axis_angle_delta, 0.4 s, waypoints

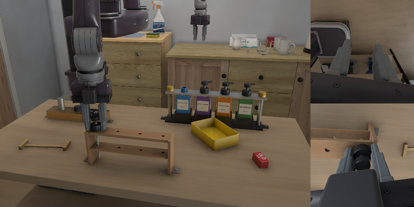R 211 -613 118, 0 0 -100, -96 -27 0, 31. L 364 366 202, 0 0 -100, 99 -17 0, 39. Base. Camera 555 -1223 453, -25 89 -38, 96 27 -2

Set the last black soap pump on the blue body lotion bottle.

right position: 0.0 0.0 0.7; rotation: -0.82 -0.49 0.28 0.1; gripper: 2.4
left position: 0.0 0.0 0.0; rotation: -0.97 -0.25 0.06 0.1
base: 0.0 0.0 0.0
